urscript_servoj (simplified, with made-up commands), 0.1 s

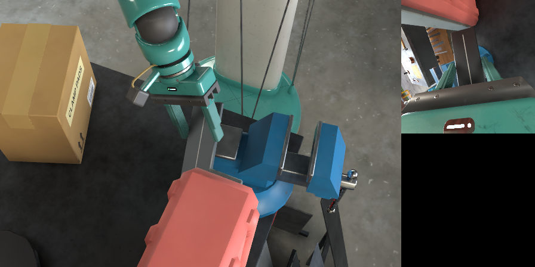R joints -48 19 29 20 60 -37 -136, 697 141 223, 25 44 -86, 0 -89 -45, 60. Torso joints 784. Camera 1091 315 973, -45 -20 -87, -39 92 -1
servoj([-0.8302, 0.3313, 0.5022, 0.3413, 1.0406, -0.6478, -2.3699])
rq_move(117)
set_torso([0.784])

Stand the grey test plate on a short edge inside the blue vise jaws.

servoj([-0.8662, 0.3566, 0.4795, 0.3237, 1.0331, -0.6483, -2.2421])
rq_move(140)
